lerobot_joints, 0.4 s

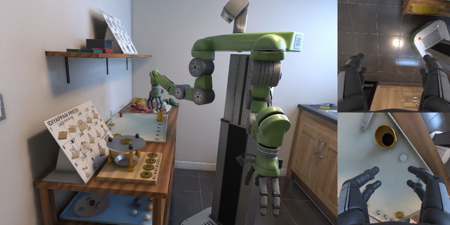R joints 84 -11 89 34 121 146 -66, 131 -630 984, 0 1 -100, -23 97 1, 63, tips 18 -40 147, 18 39 147, -18 39 146, -18 -39 146. L joints 37 -34 85 65 65 -154 80, 357 410 950, 0 0 -100, -61 -79 0, 126, tips 18 74 147, 18 -74 146, -18 -74 147, -18 74 147. Torso joints 736. Base. Camera 949 711 1378, -56 -79 -26, -82 57 4
{"right_j1.pos": 83.6, "right_j2.pos": -11.0, "right_j3.pos": 88.7, "right_j4.pos": 34.0, "right_j5.pos": 121.4, "right_j6.pos": 146.5, "right_j7.pos": -65.9, "right_grip.pos": 50, "right_thumb_x.pos": 18.5, "right_thumb_y.pos": -39.5, "right_thumb_z.pos": 146.6, "right_index_x.pos": 18.4, "right_index_y.pos": 39.5, "right_index_z.pos": 146.6, "right_middle_x.pos": -18.4, "right_middle_y.pos": 39.1, "right_middle_z.pos": 146.4, "right_ring_x.pos": -18.4, "right_ring_y.pos": -38.9, "right_ring_z.pos": 146.4, "left_j1.pos": 37.5, "left_j2.pos": -34.5, "left_j3.pos": 84.8, "left_j4.pos": 64.9, "left_j5.pos": 65.4, "left_j6.pos": -154.3, "left_j7.pos": 80.5, "left_grip.pos": 100, "left_thumb_x.pos": 18.1, "left_thumb_y.pos": 74.3, "left_thumb_z.pos": 146.7, "left_index_x.pos": 18.4, "left_index_y.pos": -74.1, "left_index_z.pos": 146.2, "left_middle_x.pos": -18.4, "left_middle_y.pos": -74.1, "left_middle_z.pos": 146.7, "left_ring_x.pos": -18.4, "left_ring_y.pos": 73.8, "left_ring_z.pos": 146.9, "t1.pos": 736.0, "forward.pos": 0.0, "left.pos": 0.0, "turn_left.pos": 0.0}

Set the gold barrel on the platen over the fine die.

{"right_j1.pos": 92.9, "right_j2.pos": -1.4, "right_j3.pos": 80.7, "right_j4.pos": 30.2, "right_j5.pos": 125.0, "right_j6.pos": 141.2, "right_j7.pos": -71.2, "right_grip.pos": 50, "right_thumb_x.pos": 18.5, "right_thumb_y.pos": -39.6, "right_thumb_z.pos": 147.1, "right_index_x.pos": 18.4, "right_index_y.pos": 39.6, "right_index_z.pos": 146.5, "right_middle_x.pos": -18.4, "right_middle_y.pos": 39.2, "right_middle_z.pos": 146.3, "right_ring_x.pos": -18.4, "right_ring_y.pos": -39.8, "right_ring_z.pos": 146.2, "left_j1.pos": 37.4, "left_j2.pos": -34.4, "left_j3.pos": 84.7, "left_j4.pos": 64.9, "left_j5.pos": 65.3, "left_j6.pos": -154.3, "left_j7.pos": 80.5, "left_grip.pos": 100, "left_thumb_x.pos": 18.1, "left_thumb_y.pos": 74.2, "left_thumb_z.pos": 146.3, "left_index_x.pos": 18.4, "left_index_y.pos": -74.6, "left_index_z.pos": 146.0, "left_middle_x.pos": -18.4, "left_middle_y.pos": -74.4, "left_middle_z.pos": 146.8, "left_ring_x.pos": -18.4, "left_ring_y.pos": 73.6, "left_ring_z.pos": 146.9, "t1.pos": 736.0, "forward.pos": -0.1, "left.pos": 0.0, "turn_left.pos": 0.0}
